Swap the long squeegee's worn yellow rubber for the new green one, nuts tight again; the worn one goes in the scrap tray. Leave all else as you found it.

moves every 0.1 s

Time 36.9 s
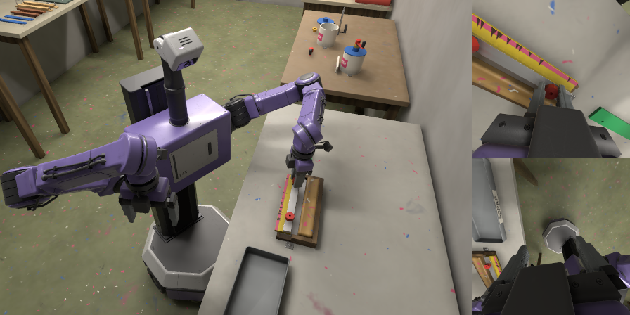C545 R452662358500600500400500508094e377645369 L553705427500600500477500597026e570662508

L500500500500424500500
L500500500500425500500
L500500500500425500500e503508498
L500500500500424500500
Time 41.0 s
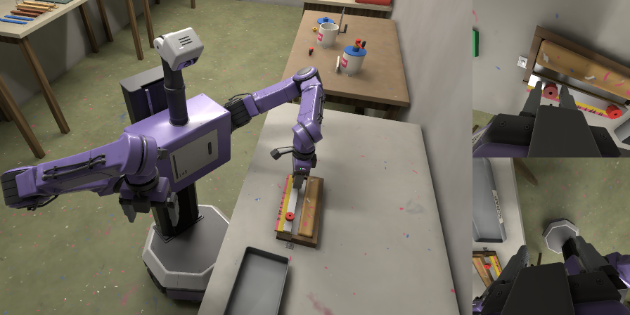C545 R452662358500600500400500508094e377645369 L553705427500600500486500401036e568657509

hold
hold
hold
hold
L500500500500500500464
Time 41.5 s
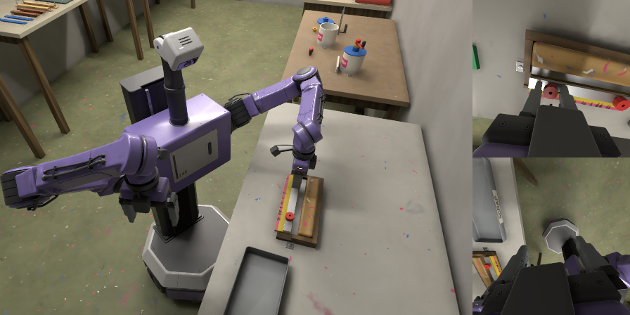C545 R452662358500600500400500508094e377645369 L553705427500600500476500403036e567656509

hold
hold
hold
L500500500500496500500
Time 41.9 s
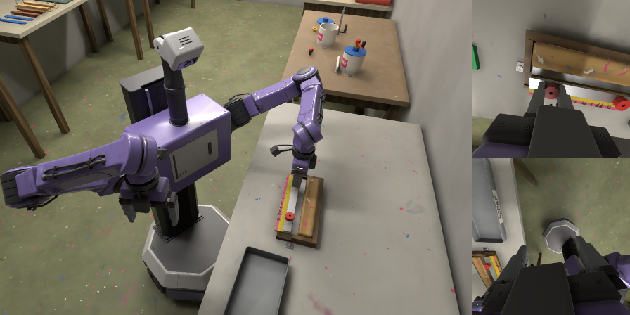C545 R452662358500600500400500508094e377645369 L553705427500600500476500403026e567656509

L500500500500477500500
L500500500500454500500
L500500500500436500500
L500500500500428500500
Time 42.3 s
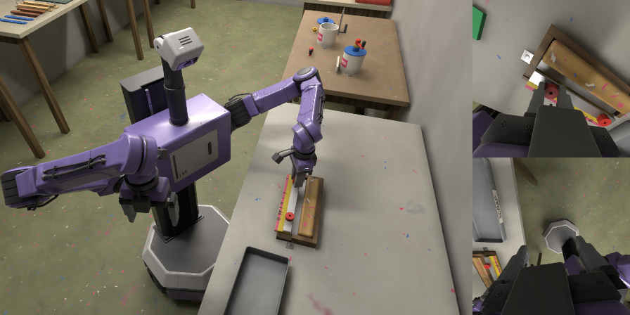C545 R452662358500600500400500508094e377645369 L553705427500600500524500403026e568657509

L500500500500425500500
L500500500500424500500
L500500499500424500500
L500500499500424500500e503506498
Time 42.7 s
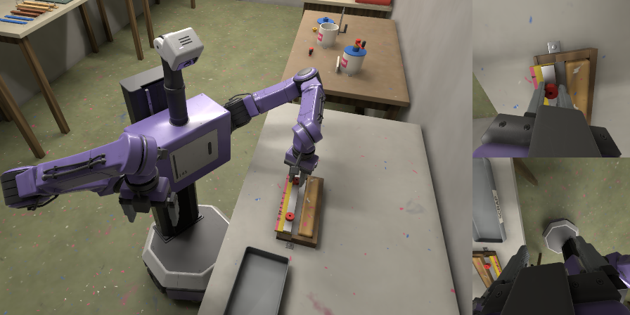C545 R452662358500600500400500508094e377645369 L553705427500600500588500452026e568657509

L500500499500424500500
L500500499500424500500
L501500499500424500500
L501500499500425500500
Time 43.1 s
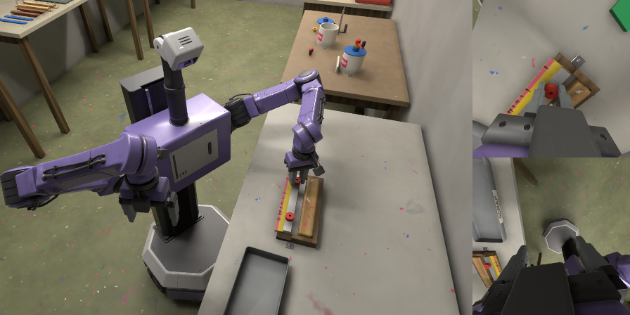C545 R452662358500600500400500508094e377645368 L553705427500600501594500533026e569659508

L501500499500425500500
L501500500500424500500
L501500500500424500500
L501500500500424500500e503508499
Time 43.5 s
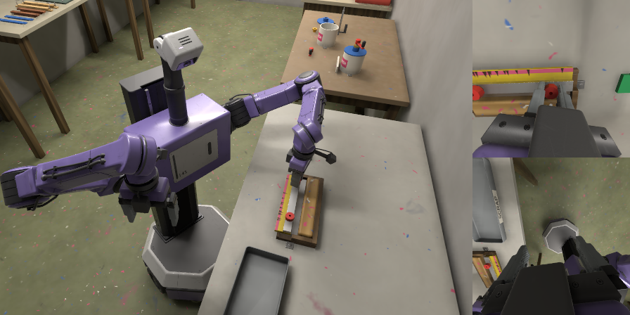C545 R451662358500600500400500508094e377645368 L553705427500600501539500592026e569660508

L501500500500424500500
L501500500500424500500
L501500500500424500500
L500500500500424500500
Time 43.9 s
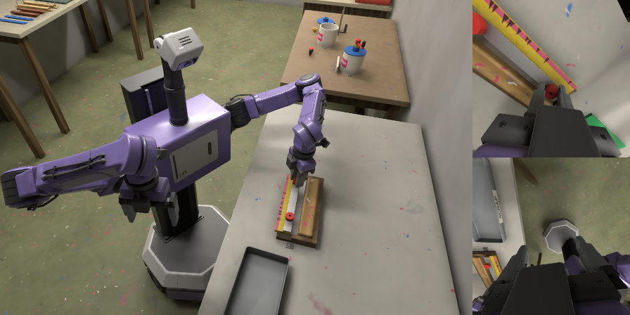C545 R452662358500600500400500508094e377645369 L553705427499600500457500590026e570663508

L500500500500424500500
L500499500500424500500
L500499500500424500500
L500498501501428500500
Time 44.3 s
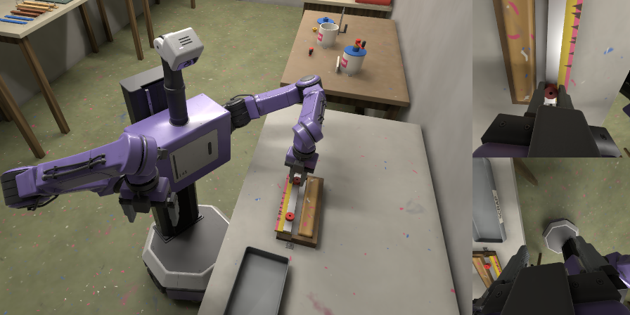C545 R452662358500600500400500508094e377645369 L553705427500600500404500528026e571664508

L500496500500448500500
L500495500500470500500
hold
hold
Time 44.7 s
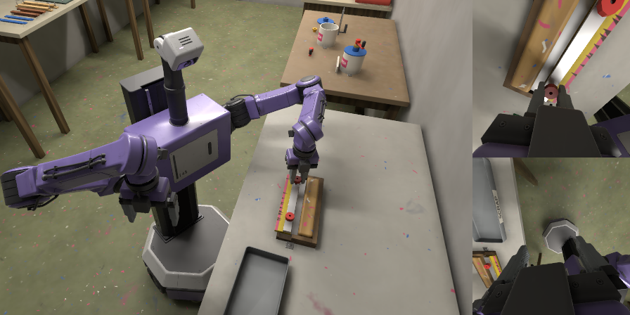C545 R452662358500600500400500508094e377645368 L553704427500600500400500493026e571664507

hold
L500499500
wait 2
L496492502500516500500
L491486503500532500500
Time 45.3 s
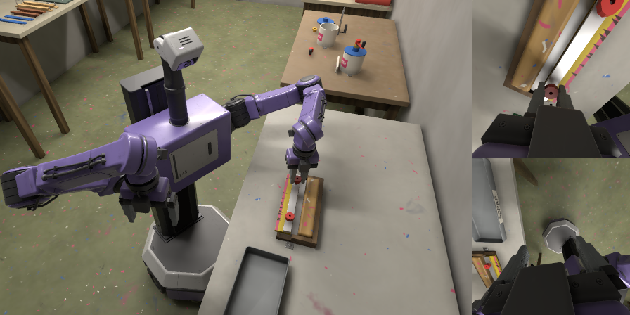C545 R452662358500600500400500508094e377645369 L553703427500600500400500495026e571664507

L481484506500549500500
L474489508500558500500
L468495509501563500500e498495498
L466500509501566500500
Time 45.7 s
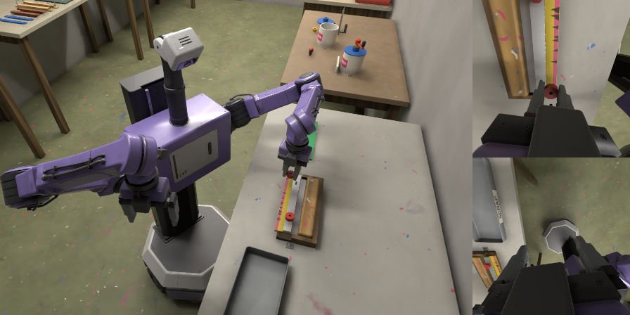C545 R452662358500600500400500508094e377645369 L546699429500600500414500551026e570661508

L467505509500567500500
L469511509500567500500
L476519508500566500500
L484526505500566500500
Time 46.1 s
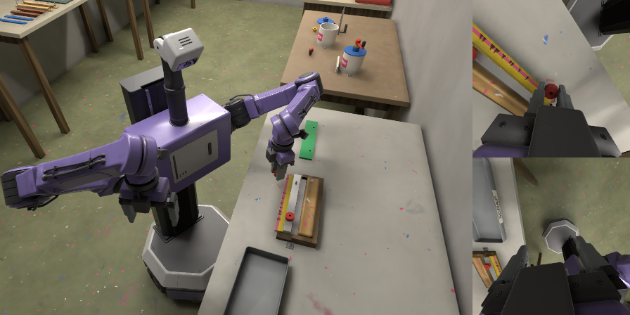C545 R452662358500600500400500508094e377645369 L536702431500600500471500596026e569660507

L492532503500566500500
L497533501500563501500
L499529501500549501500
L500522500500532500500
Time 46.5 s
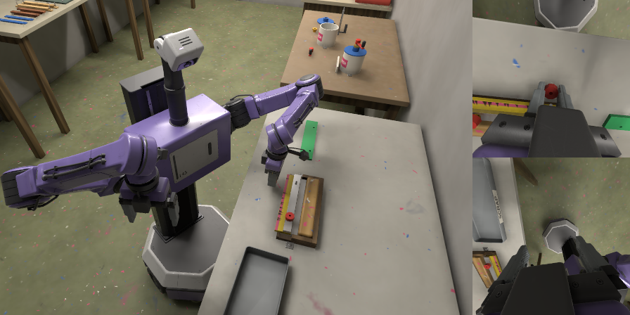C545 R452662358500600500400500508094e377645369 L534712432500600500539500592026e570663507

L500513500500516500500
hold
hold
hold
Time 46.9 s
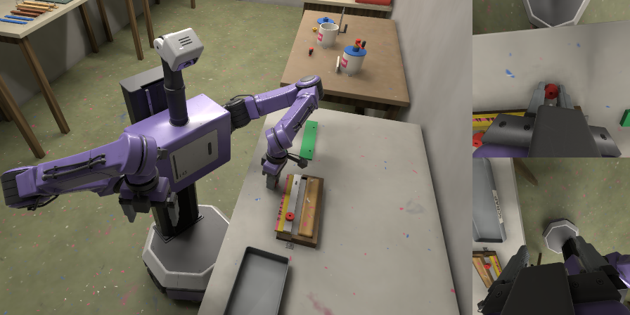C545 R452662358500600500400500508094e377645369 L534715432500600500552500586026e571664507

hold
L500501500500500500516
hold
hold
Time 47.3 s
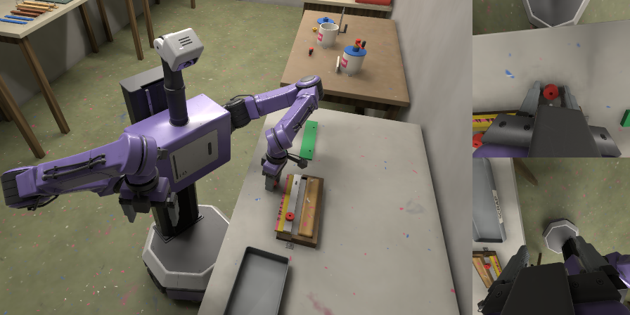C545 R452662358500600500400500508094e377645369 L534715432500600500552500586042e571664507

hold
L500494500500504500500
L500483500500512500500
L500472500500526500500
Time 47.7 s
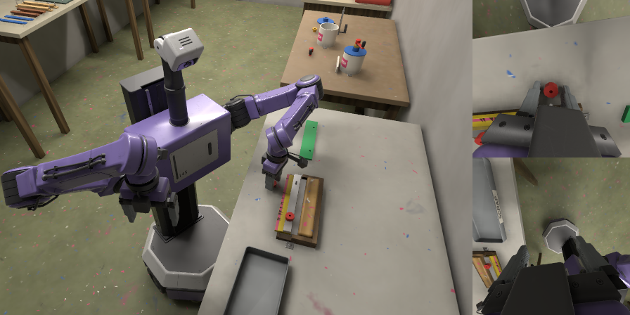C545 R452662358500600500400500508094e377645369 L534713432500600500557500582042e570663507

L500465500500541500500
L500463497500554500500
L501464491500560500500
L504470482500563500500
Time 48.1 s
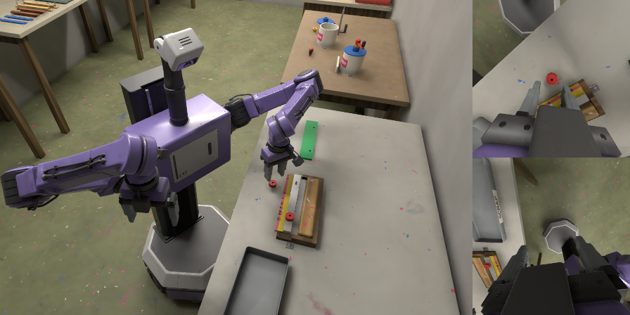C545 R452662358500600500400500508094e377645369 L534701430500600500592500538042e568658507

L506480473500564500500e495486477
L507489466500564500500
L507496463500564500500
L508499461500564500500
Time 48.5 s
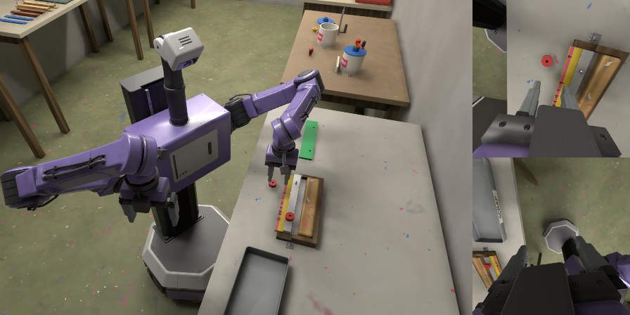C545 R452662358500600500400500508094e377645369 L536697420500600501595500469042e567653499

L508500461500564500500
L508500461500564500500
L508500461499564500500
L508500461499564501500
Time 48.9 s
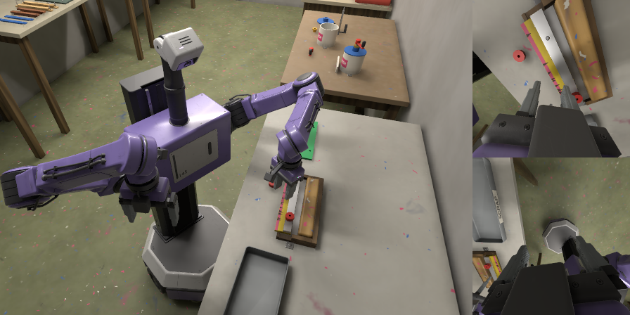C545 R452662358500600500400500508094e377645369 L539697408500600501552500415042e564650488

L508500461499564501500
L508502461500564500500
L508504462500564500500
L506510467499563500500
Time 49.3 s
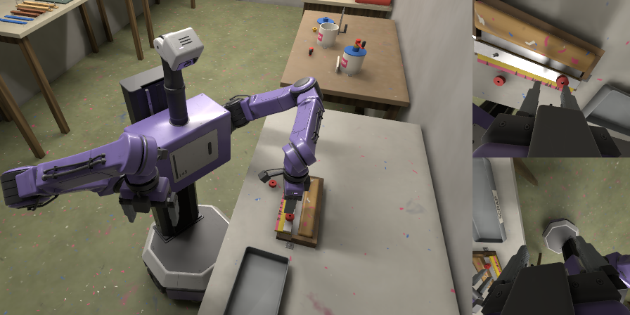C545 R452662358500600500400500508094e377645369 L542698395500600501484501401042e560649478

L505518477499560500500
L503523487499549500500
L502523495499533500500
L500517498499518500500
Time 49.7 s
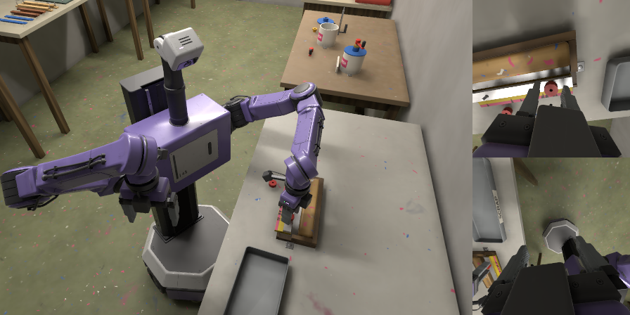C545 R452662358500600500400500508094e377645369 L543704391500600500437500422042e560652473

hold
hold
L500501500
hold
hold
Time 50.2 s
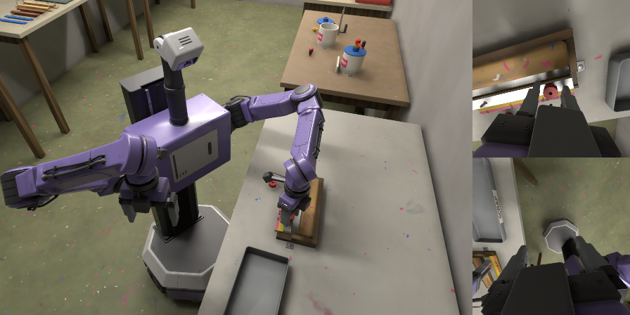C545 R452662358500600500400500508094e377645369 L543706390500600500434500425042e560653473

L500500500500500500460
L500500500500500500460
L500500500500500500472
hold
L500500500500488500500
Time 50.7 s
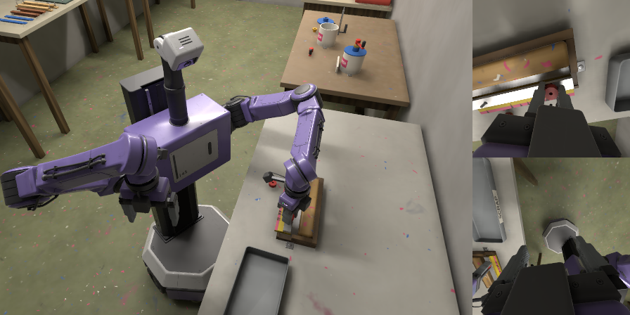C545 R452662358500600500400500508094e377645368 L543706390500600500434500425025e560653473

L500499500500466500500
L500499500500444500500
L500499500500430500500
L500499500500425500500e502505498
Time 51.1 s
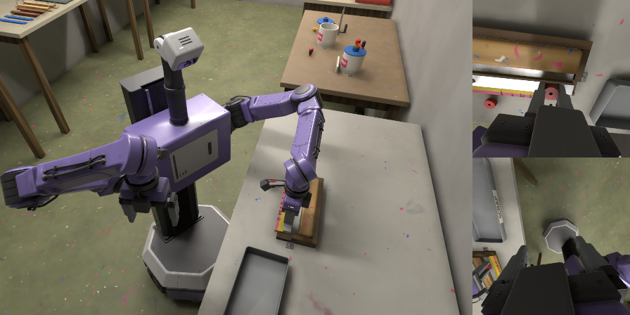C545 R452662358500600500400500508094e377645369 L543706390500600500476500403025e561653473

L500499500500424500500
L500499500500424500500
L500499499500425500500
L500499499500424500500
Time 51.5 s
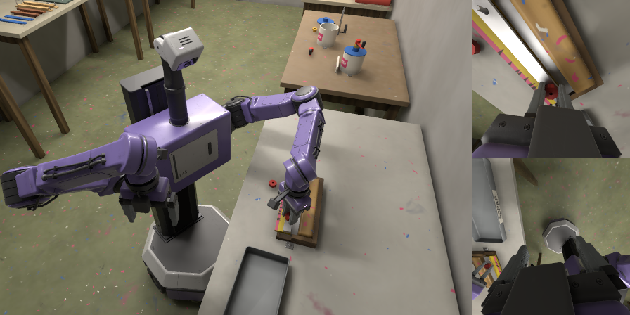C545 R452662358500600500400500508094e377645369 L543706391500600500556500417025e561655473

L500499499500424500500
L500499499500424500500
L500499499500424500500
L500499499500424500500
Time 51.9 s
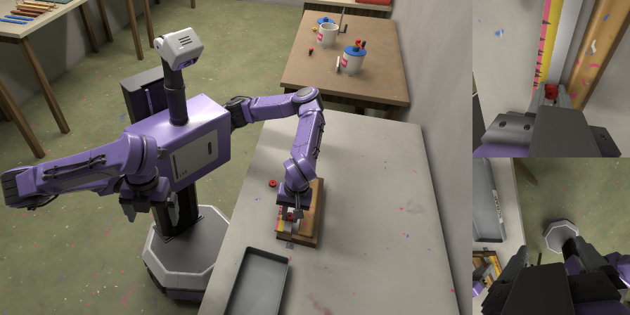C545 R452662358500600500400500508094e377645369 L543706391500600500599500486025e562656472

L501499499500424500500
L501499499500424500500
L501499499500424500500e503508498
L501500499500424500500
